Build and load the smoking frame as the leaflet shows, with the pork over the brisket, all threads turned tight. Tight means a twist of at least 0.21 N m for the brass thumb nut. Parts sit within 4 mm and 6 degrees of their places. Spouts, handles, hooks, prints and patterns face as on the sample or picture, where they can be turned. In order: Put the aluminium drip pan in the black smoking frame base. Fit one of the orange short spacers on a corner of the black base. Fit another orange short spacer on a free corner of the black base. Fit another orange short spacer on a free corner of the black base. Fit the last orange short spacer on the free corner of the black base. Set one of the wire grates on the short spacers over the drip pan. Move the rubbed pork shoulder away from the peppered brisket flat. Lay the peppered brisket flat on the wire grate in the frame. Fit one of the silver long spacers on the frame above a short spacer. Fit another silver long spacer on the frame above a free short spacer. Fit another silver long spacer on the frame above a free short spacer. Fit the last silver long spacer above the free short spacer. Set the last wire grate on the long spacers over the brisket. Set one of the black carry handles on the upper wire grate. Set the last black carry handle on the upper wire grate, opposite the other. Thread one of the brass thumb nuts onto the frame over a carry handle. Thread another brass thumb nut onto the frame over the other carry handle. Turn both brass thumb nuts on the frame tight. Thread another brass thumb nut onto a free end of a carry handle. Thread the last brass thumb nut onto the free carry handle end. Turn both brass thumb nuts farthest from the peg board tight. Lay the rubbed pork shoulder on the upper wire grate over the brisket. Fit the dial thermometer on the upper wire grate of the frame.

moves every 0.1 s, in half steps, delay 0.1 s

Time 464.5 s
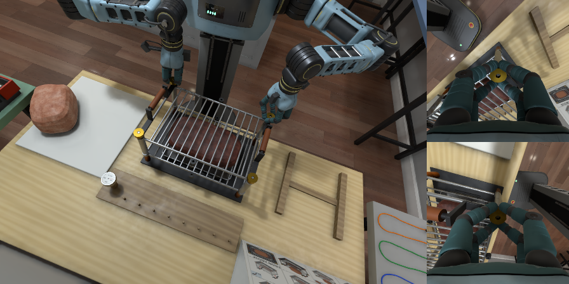C560 R485635384500600500530500595000t519493630i519509630m481506630r481494630e415592412 L567636353500600500531500405000t519507630i519493630m481494630r481507630e635589388

R501500503500664500500 L499498502500664500500m500510496r500488495
R501500503500664500500 L499498502500664500500
R501498503500664500500 L499498504499664502500t499494498e500498500
R501498503500664500500 L499498504499662502500
R501498503500664500500 L499500504499662502500
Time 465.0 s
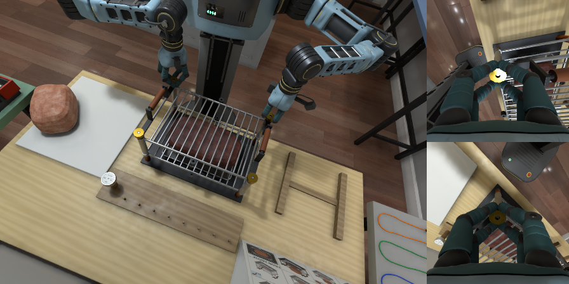C560 R485636384500600500598500518000t519493630i519508630m481506630r481494630e415593412 L567635353500600501431500427000t519507630i519493630m481494630r481507630e635589388

R501498504498662499500 L499500504500664500500
R501498504498662499500 L499500504500664500500
R501498504498662499500e499498502 L499500504500664500500e501496496
R501498504500664500500 L499498504499664502500
R501498503500664500500 L499498504499664502500
